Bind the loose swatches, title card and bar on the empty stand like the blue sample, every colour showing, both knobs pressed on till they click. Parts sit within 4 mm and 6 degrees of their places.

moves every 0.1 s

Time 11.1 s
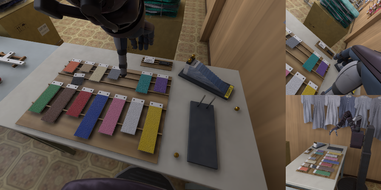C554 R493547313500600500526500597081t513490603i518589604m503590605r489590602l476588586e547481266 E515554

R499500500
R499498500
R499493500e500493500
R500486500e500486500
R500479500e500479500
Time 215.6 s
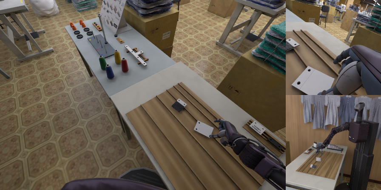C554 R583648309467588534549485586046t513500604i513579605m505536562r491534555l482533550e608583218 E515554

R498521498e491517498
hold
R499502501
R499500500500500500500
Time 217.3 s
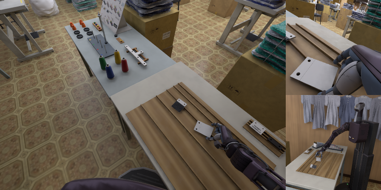C554 R583656309469588537553483583046t513500604i513579605m505536562r491534555l482533550e604590218 E515554

R500504501
R499502500
hold
Rt498500500
hold
Rt499505500i500495500
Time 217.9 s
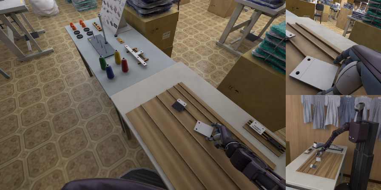C554 R584656309469588537553483583046t514500604i513579605m505536562r491534555l482533550e604590218 E515554

hold
Rt499506500i500495500
Rt499503500i500499500
Rt499511500i500489500r500500499l500500499
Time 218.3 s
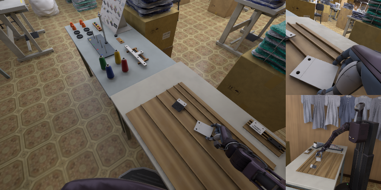C554 R584657309469588537553483583040t514503604i513574605m505536562r491534555l482533550e604591218 E515554

Rt500524498i502477497m500500498r500500497l500500498
Rt500531496i502470495m500500497
Rt500525497i502477496l501500498
Rt499520498i501483498m500500497r500500498l501501498
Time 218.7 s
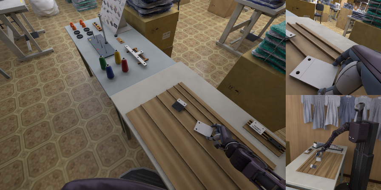C554 R584657309469588537553483583036t514505605i512570605m505536559r491534553l482533548e604591218 E515554

Rt499515499i501488499m500500497r500500498
Rt499511500i501491500r500500498l500500498
Rt499508500i501493500m500500497r500500498l500500498
Rt499507500i501494500r500500498
Rt498506500i500494500m500501499r500501499l500501499
Rt498507500i500493500
Rt498509500i500492500
Rt498510500i501490500r500501499
R499499501500500499500t498512499i501489499m500500499r500501498l500501499
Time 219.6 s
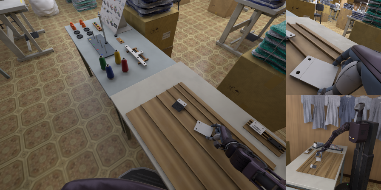C554 R584657309469588537553483583037t514505605i512571606m505537555r492535549l482534545e604591218 E515554

R498491502498500497500i501488499m500500498
R496481503497501495500t499514499i501487499l500501499
R495476504494501493500t501511500i501489499r500501499l500500499
R494479504492501491500t502508500i501492500r500500499
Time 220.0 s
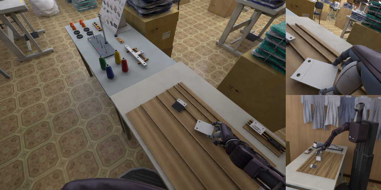C554 R583651310475591534553483583037t512505604i513571605m505537553r492536548l482535543e606587220 E515554

R494483504491501490500t501506500i500494500m500500501r500500501l500499500
R495486504491501490500t501505500i500496500m500500502r500499502l501499502
R495488504491501490500i500496500m500500503r500499503
R495489504491501490500i500495500m500500503l501500502
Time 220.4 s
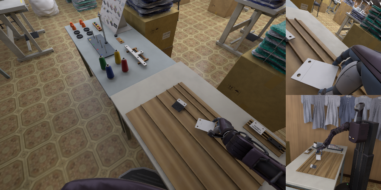C554 R581645311488597523552486584037t513505604i512572605m505537555r492535549l482534545e607586225 E515554

R495490504491501490500t500506500i500494500
R496491504491501490500t500507500i500493500
R496492504491501490500i501493500e497503519
R496493504491501490500m500500499
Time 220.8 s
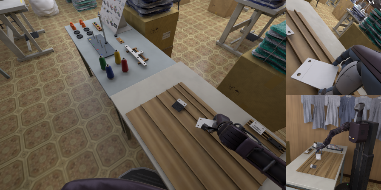C554 R581642312502599511552490585037t513505604i512572605m505537557r492535550l482534546e606588232 E515554

R496494504492500491500i501494500
R495495505493500492500e502490527
R494495505493499493500e511468539
R497495504494498493500e513453545
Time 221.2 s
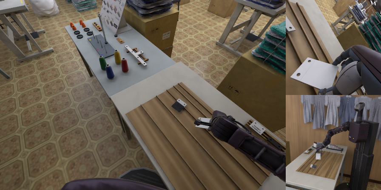C554 R579640314513599501550492586037t513505604i513572605m505537556r492535550l482534546e606585243 E515554

R500496502494498494500e508451543
R502496501494498493500e503454539
R501496502493496492500e497462536
R500496503493494491500e494470531
